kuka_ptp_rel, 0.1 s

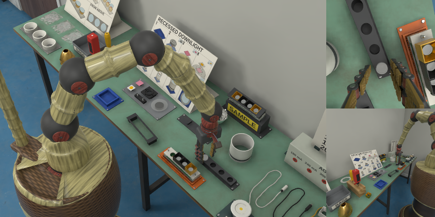R joints 41 24 38 89 0 28 -101, 443 -354 842, 0 1 -100, -86 50 0, 46. Torso joints 265. Base. Camera -492 -838 2287, 54 40 -74, 59 -81 -1

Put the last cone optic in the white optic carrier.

GRIP(23.0)
